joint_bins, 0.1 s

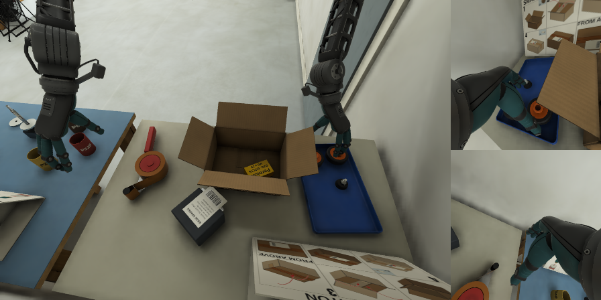R joints -48 27 6 129 -6 -54 53, 285 -371 1083, 1 0 -100, 88 -48 1, 96, tips 15 -12 123, 21 106 124, 4 106 125, -13 107 122. L joints -36 35 -22 97 -38 -32 104, 247 310 908, 10 -18 -98, -88 -48 -1, 96, tips 15 11 123, 21 -104 124, 4 -104 125, -13 -104 122. Torso joints 704. Base. Camera 636 -54 1482, -58 5 -81, 14 99 -4

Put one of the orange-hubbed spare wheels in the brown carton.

128 128 128 128 128 128 128 255 128 128 128 128 128 128 128 128 128 128 128 128 128 127 128 126 127 129 128 251 128 125 129 128 131 129 128 131 128 128 131 128 128 128 128 128
